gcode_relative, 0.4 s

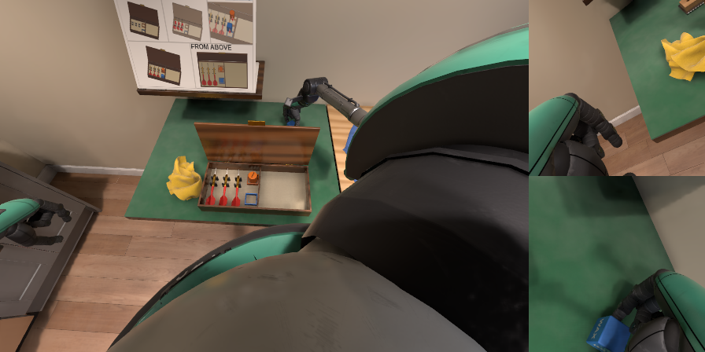R 491 -493 33, -20 0 -98, 98 0 -20, 24, tips 15 19 125, 15 71 126, 7 44 74, -10 40 66, -21 39 60. L 418 270 202, 0 0 -100, -86 50 0, 17, tips 15 -24 125, 15 -69 125, 6 -43 74, -10 -41 66, -22 -39 59. Base. Head -35 59. Camera 58 -39 636, 41 -29 -86, -58 -82 0

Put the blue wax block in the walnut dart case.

T1 G91 G1 X0.2 Y0.1 Z2.4 A0.0 B0.0 C0.0 S2.6
T1 M100 (thumb) 0.1 4.6 0.0
T1 M100 (index) 0.1 -5.5 0.1
T2 G91 G1 X0.0 Y0.0 Z0.0 A0.0 B0.0 C0.0 S16.8
